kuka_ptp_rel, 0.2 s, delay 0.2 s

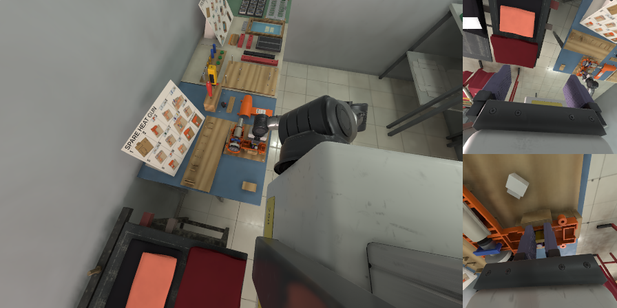R joints -54 33 18 116 37 -67 -85, 102 -464 919, 1 0 -100, -100 8 0, 17. L joints 124 32 -94 101 121 -99 70, 454 118 1521, 0 0 -100, 0 -100 0, 94. Torso joints 587. Base. Head -80 69. Camera 170 -56 1711, 6 -36 -93, -98 -17 0

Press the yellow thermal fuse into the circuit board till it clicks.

R: PTP_REL {A1 0.28, A2 0.16, A3 -0.06, A4 0.14, A5 0.02, A6 -0.34, A7 0.23}
R: GRIP(0.0)
L: PTP_REL {A1 0.01, A2 -0.02, A3 0.00, A4 -0.05, A5 -0.01, A6 -0.01, A7 -0.03}
